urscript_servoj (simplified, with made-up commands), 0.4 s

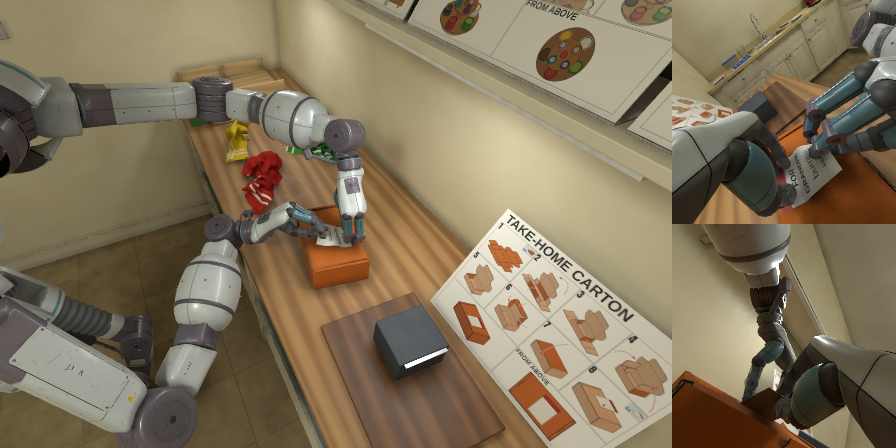R joints 59 23 -68 112 117 90 -102, 718 -15 971, 86 -29 -41, 39 -13 91, 0, tips 22 48 153, 30 65 154, 6 65 155. L joints 100 28 -76 78 101 -66 -46, 795 -15 955, 1 0 -100, -2 100 0, 24, tips 22 -36 153, 29 -81 154, 6 -80 154. Torso joints 461. Base. Camera 594 -669 1659, 18 69 -70, 97 -23 2
right: servoj([1.0229, 0.4005, -1.1894, 1.9566, 2.0465, 1.5621, -1.7755])
right: rq_move(255)
right: set_thumb([0.022, 0.048, 0.153])
right: set_index([0.030, 0.065, 0.154])
right: set_middle([0.006, 0.065, 0.155])
left: servoj([1.7465, 0.4884, -1.3333, 1.3626, 1.7580, -1.1458, -0.7946])
left: rq_move(204)
left: set_thumb([0.022, -0.036, 0.153])
left: set_index([0.029, -0.081, 0.154])
left: set_middle([0.006, -0.080, 0.154])
set_torso([0.461])
set_base([0.000, 0.000, 0.0000])

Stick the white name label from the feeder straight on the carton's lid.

right: servoj([1.0358, 0.4030, -1.1927, 1.9569, 2.0579, 1.5656, -1.7754])
right: rq_move(249)
right: set_thumb([0.022, 0.044, 0.153])
right: set_index([0.030, 0.069, 0.154])
right: set_middle([0.006, 0.070, 0.155])
left: servoj([1.7379, 0.4886, -1.3325, 1.3585, 1.7604, -1.1397, -0.8040])
left: rq_move(219)
left: set_thumb([0.022, -0.035, 0.153])
left: set_index([0.029, -0.080, 0.154])
left: set_middle([0.006, -0.081, 0.155])
set_base([0.000, 0.000, 0.0002])
